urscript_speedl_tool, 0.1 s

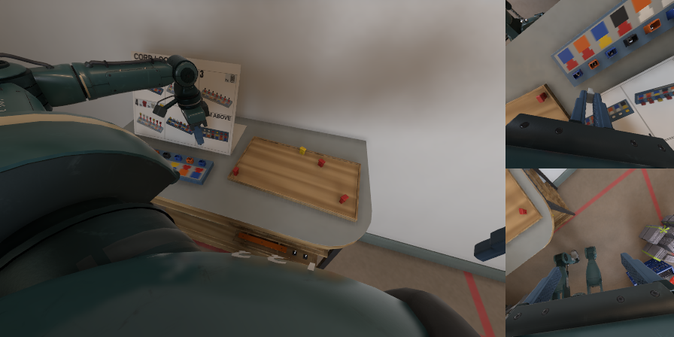R 336 250 51, 0 100 0, 77 0 -64, 110. L -172 409 499, 1 100 -1, -47 1 88, 13. Base. Head 40 48. Camera 1282, 0 74 67, 100 0 0

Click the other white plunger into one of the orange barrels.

speedl(in_tool([0.000, 0.000, 0.000, 0.00, 0.00, 0.00]), a=5) # right
rq_move(0) # right
speedl(in_tool([0.251, 0.097, -0.002, -0.08, -0.03, 1.16]), a=5) # left
rq_move(255) # left
set_base([0.000, 0.000, 0.00])
set_head([0.00, 0.00])
